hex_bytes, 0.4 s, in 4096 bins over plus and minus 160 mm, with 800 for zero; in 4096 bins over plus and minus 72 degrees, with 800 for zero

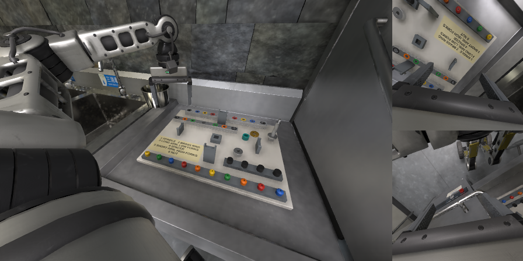R 323 120 -137, 0 100 0, -77 0 64, 110. L -85 212 448, 0 100 0, -100 0 -5, 110. Base. Head 40 38. Camera 418, 0 62 79, 100 0 0

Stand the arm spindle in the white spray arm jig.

7F18048038008008000007FD80A80380080080000083D7FD7CA800800
